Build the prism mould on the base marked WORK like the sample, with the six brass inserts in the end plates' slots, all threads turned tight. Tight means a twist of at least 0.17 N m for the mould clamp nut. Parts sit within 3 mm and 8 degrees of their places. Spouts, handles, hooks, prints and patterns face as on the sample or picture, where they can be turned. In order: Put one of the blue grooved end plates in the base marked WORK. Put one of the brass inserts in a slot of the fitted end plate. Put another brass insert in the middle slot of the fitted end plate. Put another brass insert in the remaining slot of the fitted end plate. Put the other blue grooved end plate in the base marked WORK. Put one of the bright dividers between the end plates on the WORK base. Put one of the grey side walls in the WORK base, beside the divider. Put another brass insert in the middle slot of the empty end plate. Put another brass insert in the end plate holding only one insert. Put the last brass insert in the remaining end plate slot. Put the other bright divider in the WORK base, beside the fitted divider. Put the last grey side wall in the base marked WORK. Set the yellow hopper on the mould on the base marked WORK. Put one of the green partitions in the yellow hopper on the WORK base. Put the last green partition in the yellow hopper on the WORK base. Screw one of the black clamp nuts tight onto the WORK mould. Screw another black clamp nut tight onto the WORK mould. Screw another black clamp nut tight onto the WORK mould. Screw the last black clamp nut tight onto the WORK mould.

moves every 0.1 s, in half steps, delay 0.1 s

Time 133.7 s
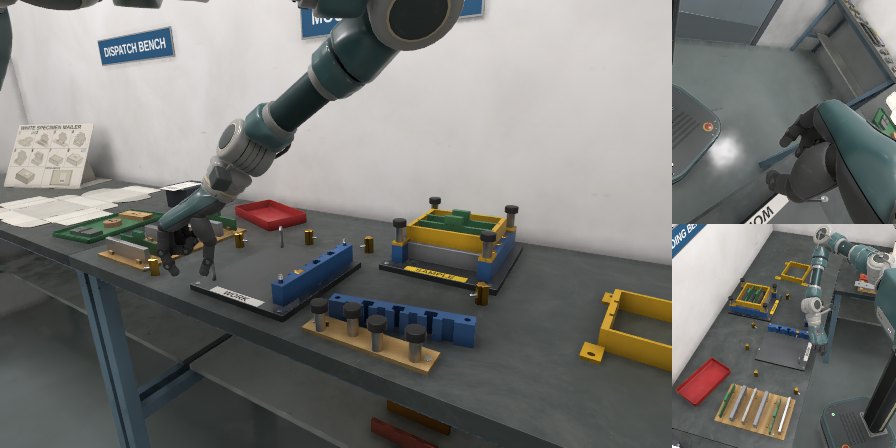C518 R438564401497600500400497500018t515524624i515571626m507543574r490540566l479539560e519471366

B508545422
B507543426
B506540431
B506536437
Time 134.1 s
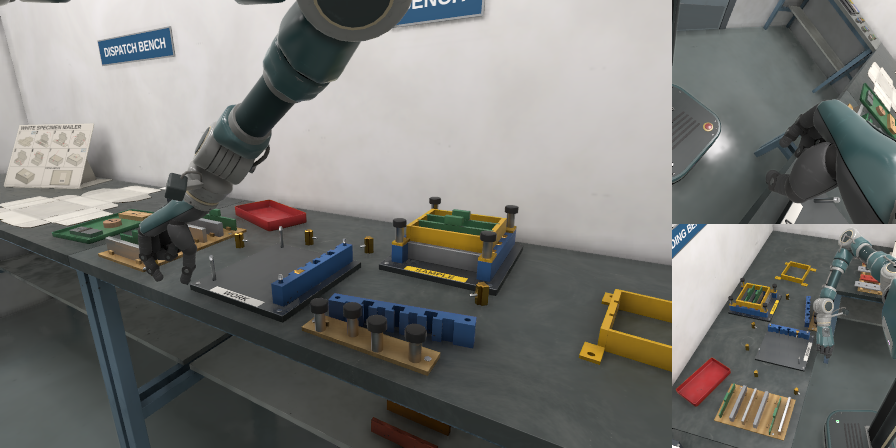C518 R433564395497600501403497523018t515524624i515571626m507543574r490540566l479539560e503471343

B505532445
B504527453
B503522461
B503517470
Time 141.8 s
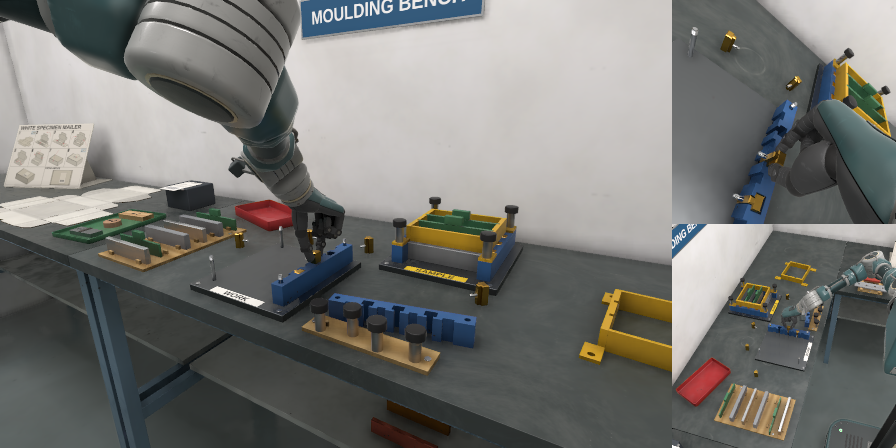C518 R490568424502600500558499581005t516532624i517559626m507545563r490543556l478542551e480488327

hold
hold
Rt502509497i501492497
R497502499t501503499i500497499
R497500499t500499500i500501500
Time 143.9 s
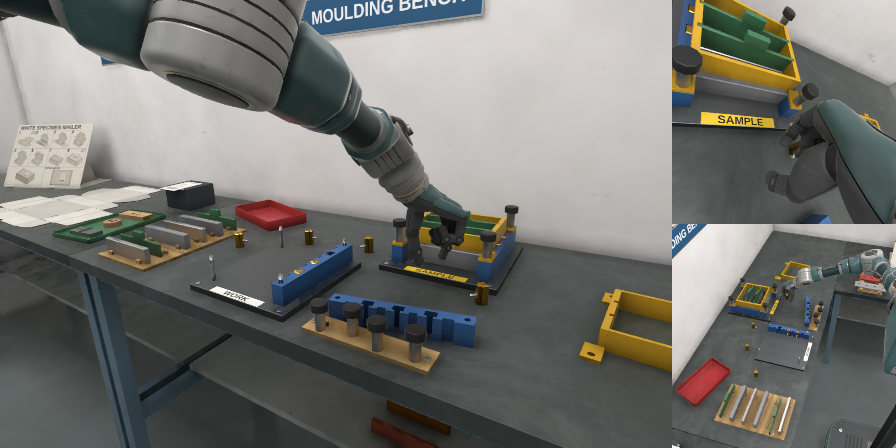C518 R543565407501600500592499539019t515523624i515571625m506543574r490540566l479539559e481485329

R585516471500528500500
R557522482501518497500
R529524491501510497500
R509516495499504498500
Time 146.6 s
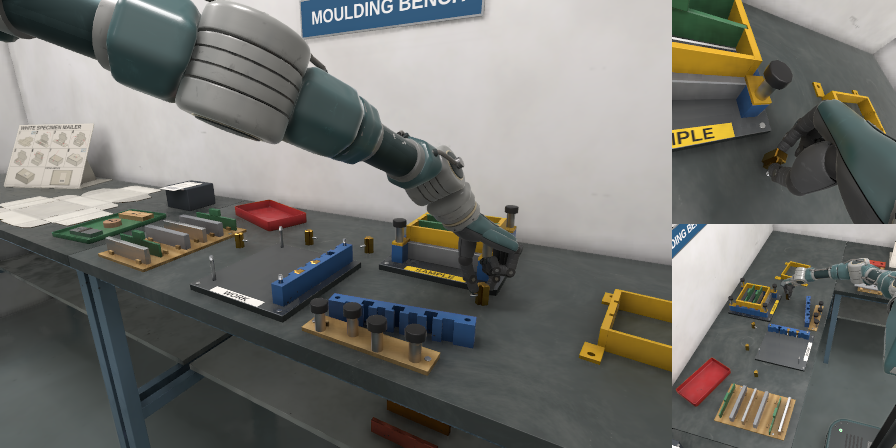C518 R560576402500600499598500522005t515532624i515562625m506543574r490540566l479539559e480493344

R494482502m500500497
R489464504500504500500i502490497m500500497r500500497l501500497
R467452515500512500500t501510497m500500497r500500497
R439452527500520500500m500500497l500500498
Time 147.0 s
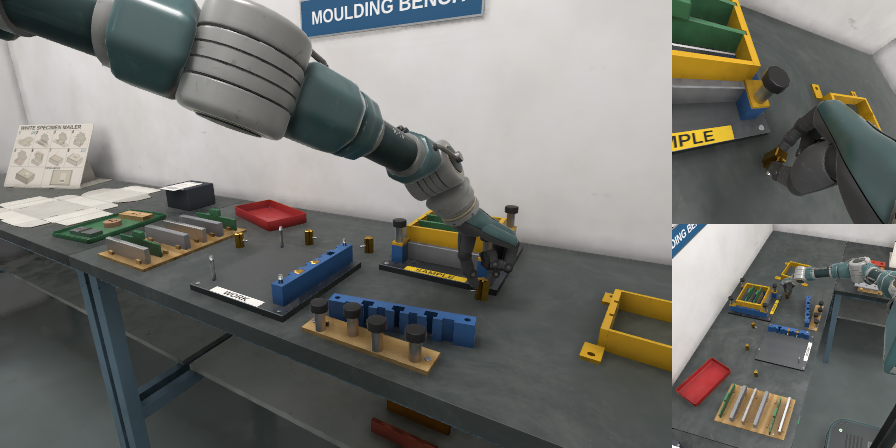C518 R559573402500600499598500521003t515534624i515562625m506544571r490540563l479539556e481491342

R414458540500528500500m500500497r500500497l500500498
R397468547500534500500
R388474552500538500500m500500497r500501497l500501498
R387478554499540503500e498512540
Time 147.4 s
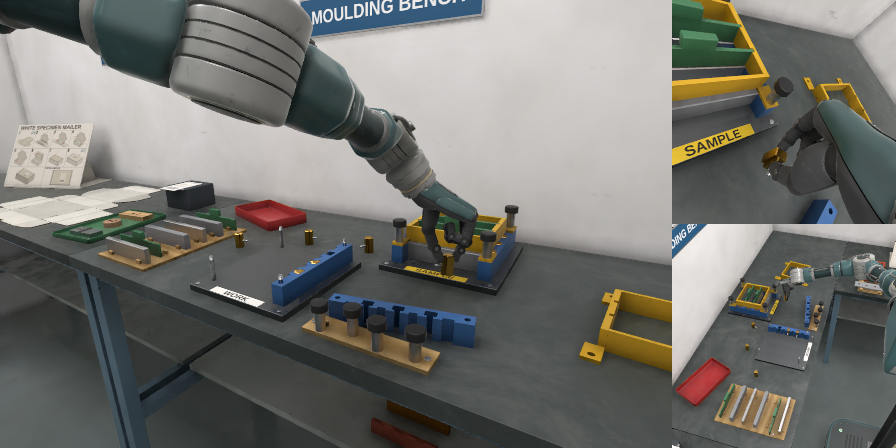C518 R544564410501600500600499502003t515534624i516562625m506544567r490540559l479539554e481489339

R389478554499540503500m500500497l500501498e498512553
R389478554501538502500m500501498r499501499l500501499
R387480554501538502500
R389480554499538503500
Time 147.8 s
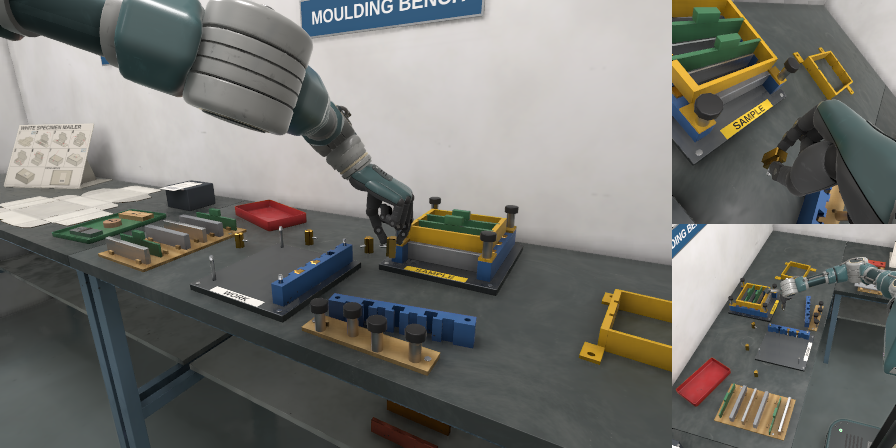C518 R521559421501600500597499474003t515534624i516562625m506544564r490541557l479540552e481492348

R394488550499536503500m500501499r500501499l500501499
R405498544499534503500
R432512530498524501500e477522555
R459518517500512500500e485512534
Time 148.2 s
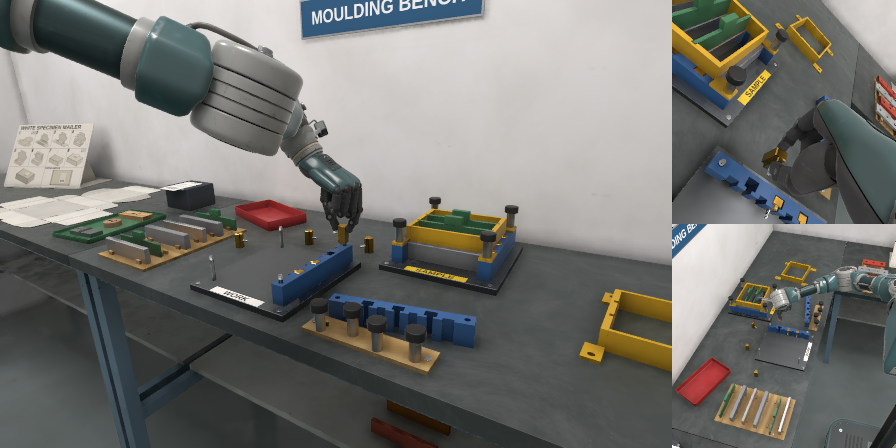C518 R498557433501600500585499447004t515534624i516562625m506545563r490542556l478542551e475500365

R483514505500506500500
R494506500
hold
hold
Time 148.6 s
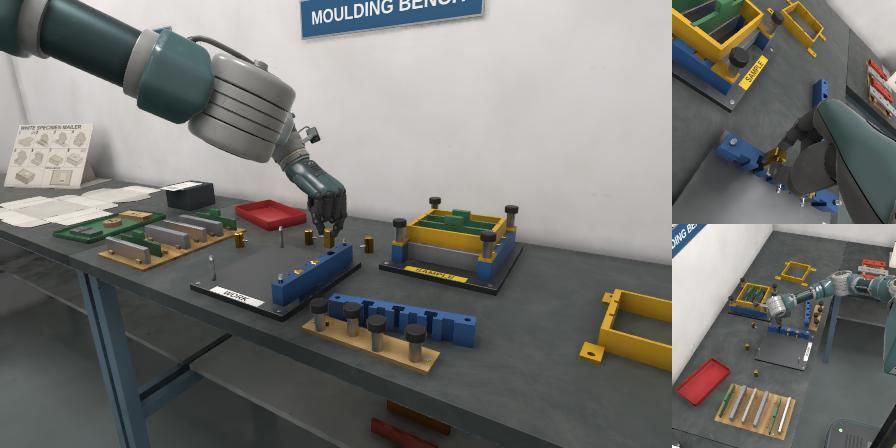C518 R495560434501600500583499444004t515534624i516562625m506545563r490542556l478542551e474500367

R496502501497500499500
R496506501497502497500
R496508501497504497500
R498508501497506497500t502509498r500501499
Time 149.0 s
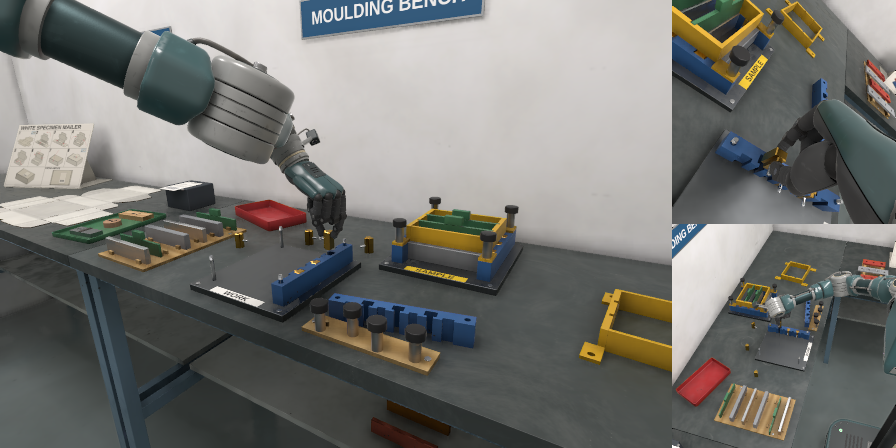C518 R495561434502600498582497443004t515534624i516562625m506545563r490542556l478542551e474501368

R498510501
R496514501
R496518499
R497522499
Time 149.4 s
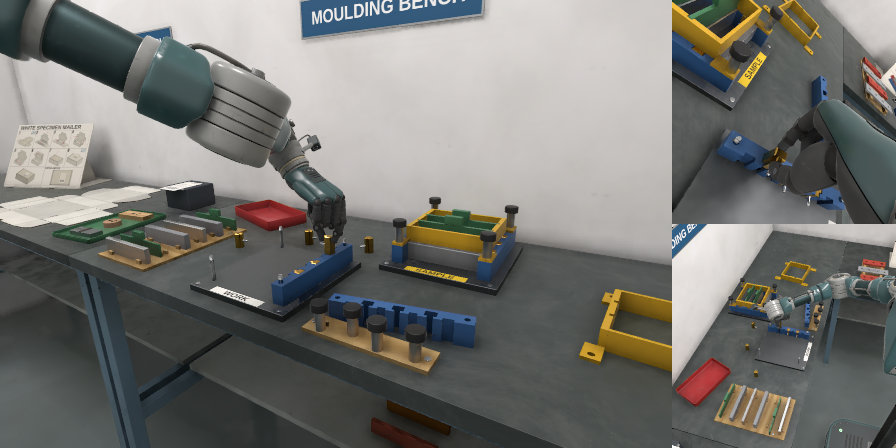C518 R495564435503600497581496442004t516534624i516562625m506545563r490543556l478542551e472502369

R497524499
R497524499
R497514499
hold
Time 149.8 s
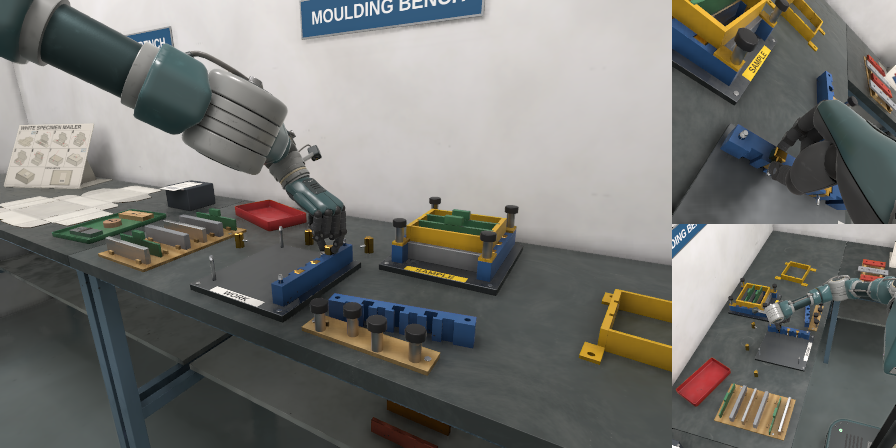C518 R495569435503600497581496442004t516534624i516561625m506545563r490543556l478542551e471504370

hold
Rt501508498i500493498
Rt500503499i500498499
R497498499t500499500i500501500
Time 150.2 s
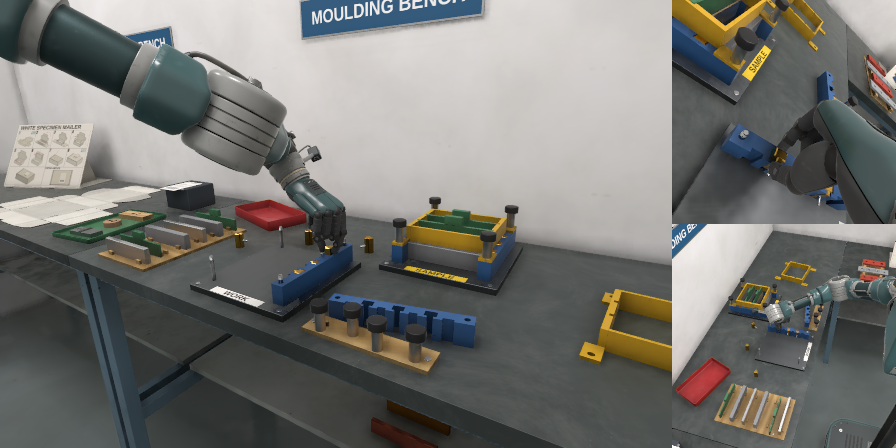C518 R495569435503600497581496442005t516534624i516561625m506545563r490543556l478542551e471504370

Rt500499500i500502500
R497496499t500498500i500502500
R497494499t500498500i500502500
R499486496500502500500t500494500i500504500m500500502r500499501l500499501
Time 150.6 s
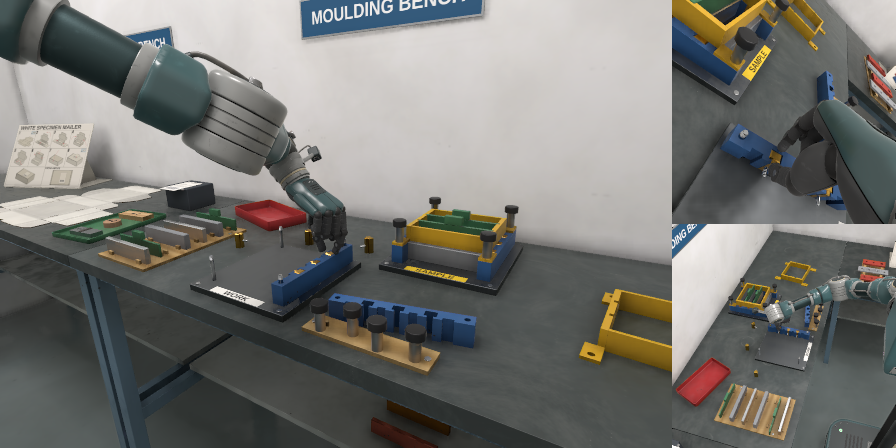C518 R495569434503600497581496442008t515532624i516564625m506545563r490543556l478542551e471504370

R503478491500506500500i500503500m500499505r500499502
R514476472500516500500m500500506r500500505l501498505
R526482454500526500500m500500506r500499504l501499504
R529490445500532500500m500500503r500499507l501498504
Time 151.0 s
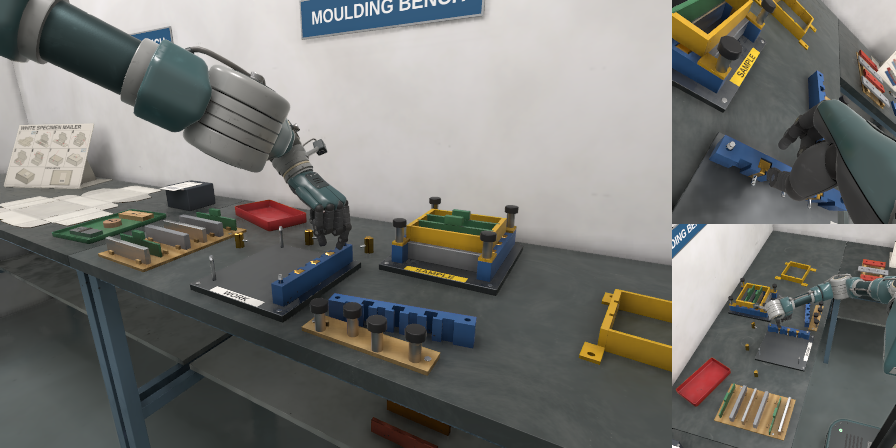C518 R498565429503600497574496433015t515526624i516567625m506545569r490542560l479540555e473503366

R529496447500530500500i499500500m500500502l500499505
R521498460499524498500m500500502r500499504e509492481
R512498471499516498500r500500502
R504496486500508500500m500500502
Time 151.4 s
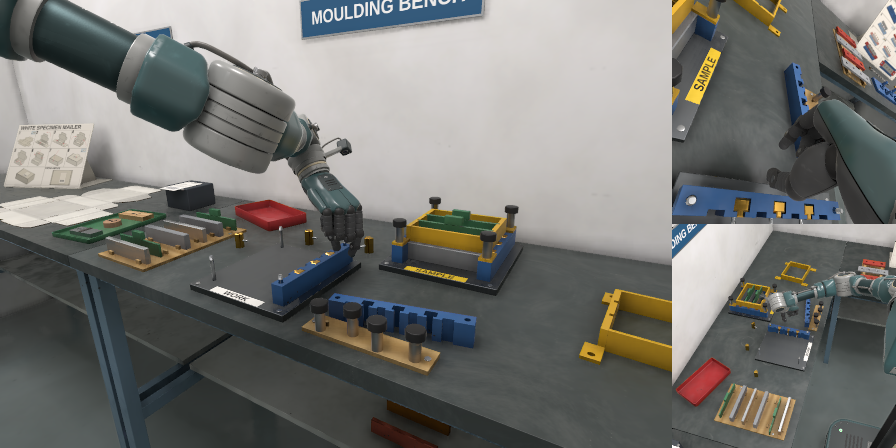C518 R503564421503600496562495422015t515526624i515567625m506545571r490540565l478539559e474502363

Rr500500501
Rm500500502
hold
Ri500501500m500499501
Rt500496501i500506502m499499504r500500501
Rt499484502i501517503m499502520r500498512l501499504
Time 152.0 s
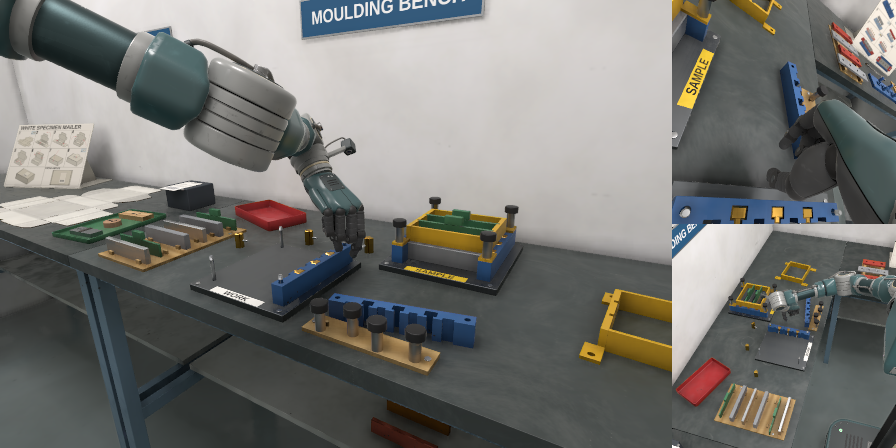C518 R504564420502600496560496420015t515526624i515568625m507544574r490540566l478539559e475502362

Rt500471501i501529501m498522543r498508537l501501526
Rt500468498i504529498m497555546r497540553l497524546
Rt501477496i506520496m499553529r497566540l492559539
Rt500488497m500536508r499550518l492562516
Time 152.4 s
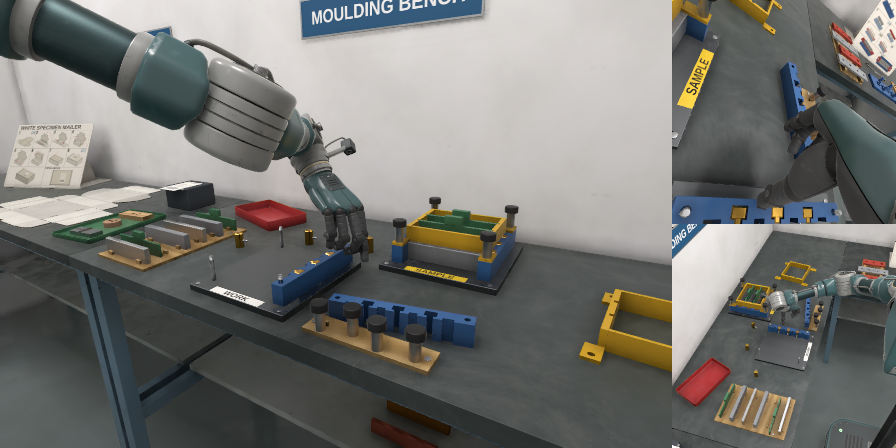C518 R504564420502600496561496421078t515495625i518599626m504579624r487561616l478549599e475502362

Ri502504499m501518500r501525501l496537498
Rr500512498l500513495
Rl501506497
R499498498t500503501i500494501m500498499r500499499l501496502
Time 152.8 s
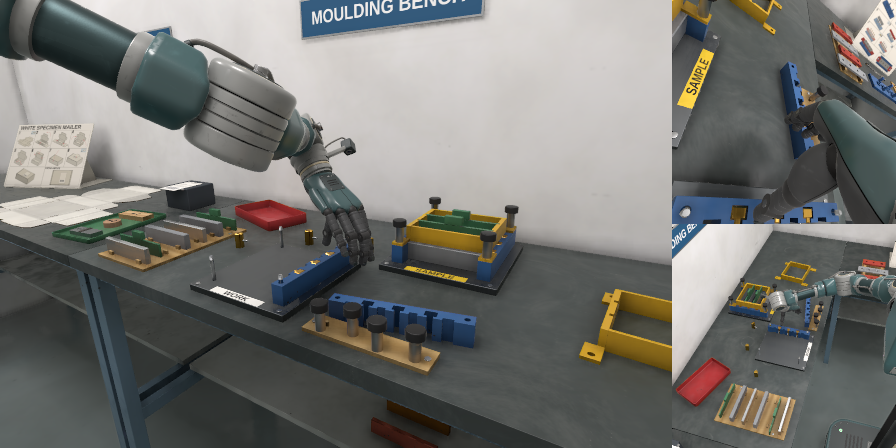C518 R504564420502600496561496421096t515488623i521606624m504606626r487604622l472600604e475502362

R503494491500506500500t500508501i500488501m500491499r500489500
R509490481502512499500t500511502i500488501m500489500r500488500l500492504
R515490468502520499500t500512500i500488500m500488500r500488500l500492503
R522492457500528500500t500512500i500488500m500488500r500488500l500492503
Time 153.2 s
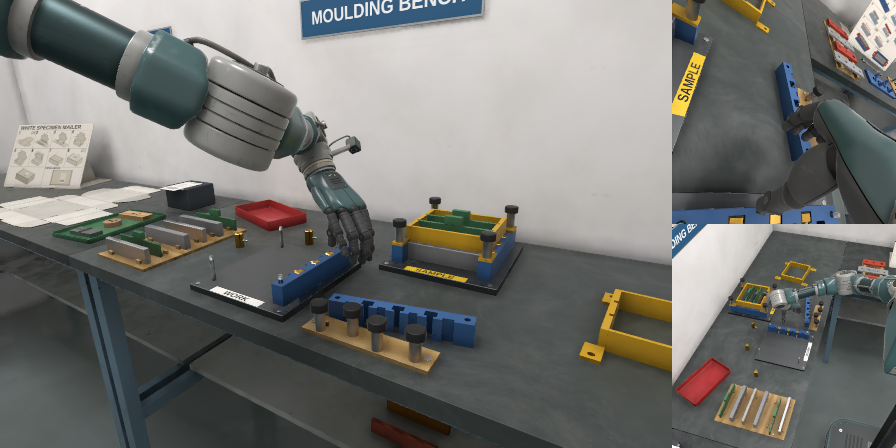C518 R505563417502600497556496417083t515497625i521593625m504597625r487594622l472595607e475502361

R531492444500538500500t500510500i500489500m500488500r500488500l500490502
R537494436502544499500t500511500i500489500m500488500r500488500l500488500
R539496429502546499500t500511500i500495500m500489500r500495500
R538498427502546499500t500509500i500495500m500495500r500496500l500497499
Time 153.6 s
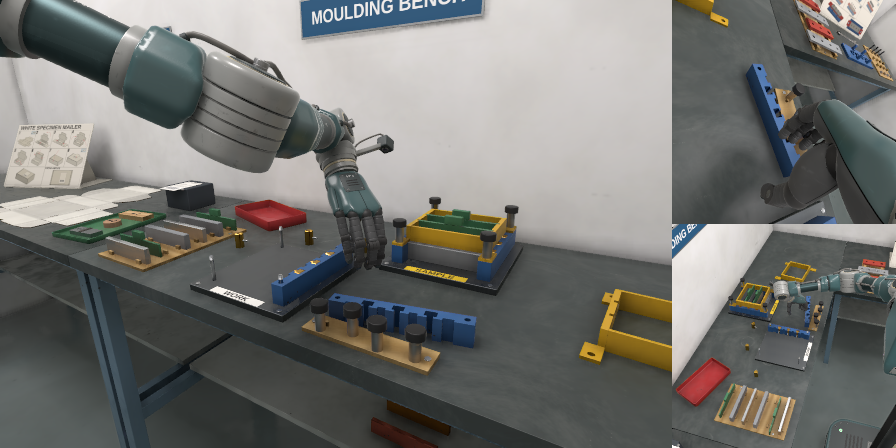C518 R514562403502600497526497404051t515512625i521578626m504580625r487579622l472579609e476501354

R539498431502546499500t500503500m500496500r500498500l500499500
R538502434502544499500t500499500i500499500m499500500e507488481
R532508442502538499500t500503500i500497500m500497500
R525514452502532499500t500502500i500499500m500499500
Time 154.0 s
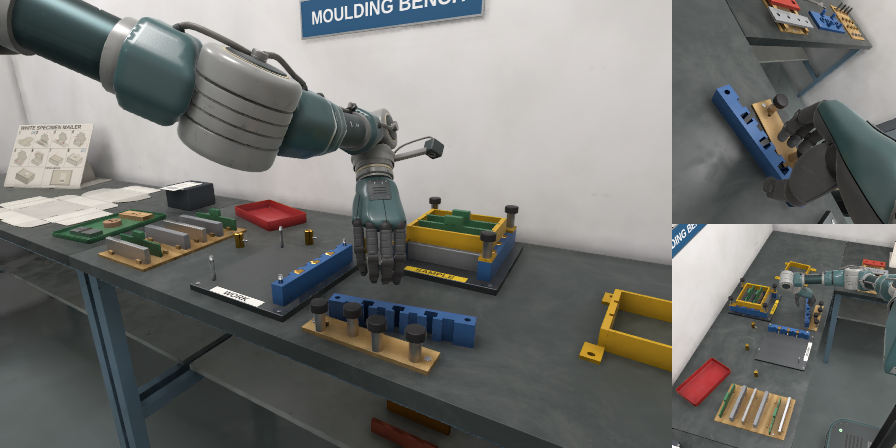C518 R521562391501600498498498400046t515515625i521576626m504577625r487577622l472578609e477500350

R513522469500522500500t500504500i500498500
R507528483500512500500t500500499i500501500
R500528494t500499500
R497524497t500499500
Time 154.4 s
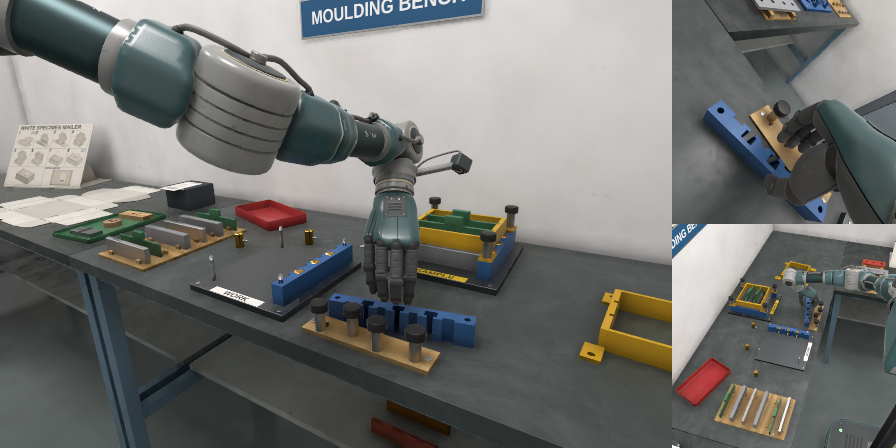C518 R524568385501600499484499401042t515518624i521575626m504576625r487577622l472578609e477500349

hold
hold
R497498499
hold
R496500501t500503500i500497500m500497500r500497500l500497500
